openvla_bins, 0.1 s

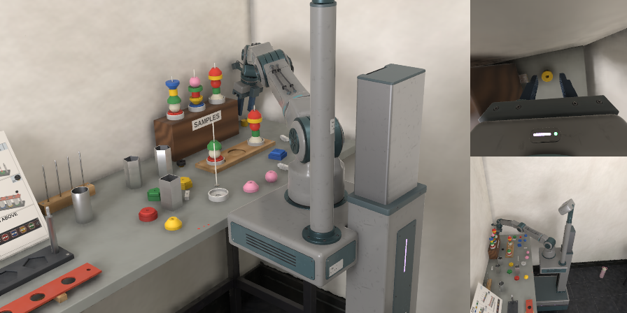R 37 -173 2295, -12 82 55, 74 -30 60, 44. Base. Camera 789, -5 -92 -39

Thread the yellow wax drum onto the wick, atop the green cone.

128 135 130 128 128 128 101 128 128 128
